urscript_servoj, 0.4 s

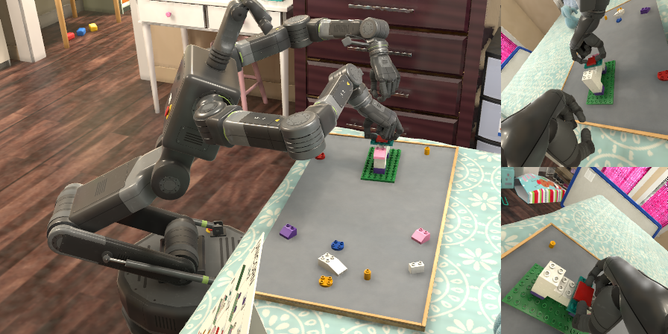R joints 131 51 -93 114 67 -87 85, 603 -220 101, 3 5 -100, 93 -36 1, 16, tips 17 25 106, 17 68 108, 7 45 62, -10 43 56, -22 42 51. L joints 126 19 -87 67 119 -70 -28, 640 -9 134, -8 -2 -100, -22 97 0, 3, tips 18 -34 106, 18 -61 108, 7 -43 74, -10 -40 66, -22 -39 60. Torso joints 50. Base. Camera 148 -1902 1000, 4 87 -49, 100 -7 -5
servoj([2.2882, 0.8901, -1.6298, 1.9873, 1.1620, -1.5271, 1.4785]) # right
rq_move(212) # right
set_thumb([0.017, 0.025, 0.106]) # right
set_index([0.017, 0.068, 0.108]) # right
set_middle([0.007, 0.045, 0.062]) # right
set_ring([-0.010, 0.043, 0.056]) # right
set_little([-0.022, 0.042, 0.051]) # right
servoj([2.2006, 0.3341, -1.5147, 1.1728, 2.0750, -1.2214, -0.4934]) # left
rq_move(246) # left
set_thumb([0.018, -0.034, 0.106]) # left
set_index([0.018, -0.061, 0.108]) # left
set_middle([0.007, -0.043, 0.074]) # left
set_ring([-0.010, -0.040, 0.066]) # left
set_little([-0.022, -0.039, 0.060]) # left
set_torso([0.050])
set_base([0.000, 0.000, 0.0000])

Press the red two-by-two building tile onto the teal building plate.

servoj([2.2874, 0.8997, -1.6283, 2.0044, 1.1616, -1.5300, 1.4832]) # right
rq_move(253) # right
set_thumb([0.017, 0.030, 0.104]) # right
set_index([0.018, 0.060, 0.105]) # right
set_middle([0.007, 0.044, 0.063]) # right
servoj([2.2022, 0.3345, -1.5144, 1.1744, 2.0749, -1.2216, -0.4920]) # left
rq_move(248) # left
set_index([0.019, -0.060, 0.107]) # left
set_little([-0.022, -0.039, 0.059]) # left
set_base([0.000, 0.000, 0.0002])
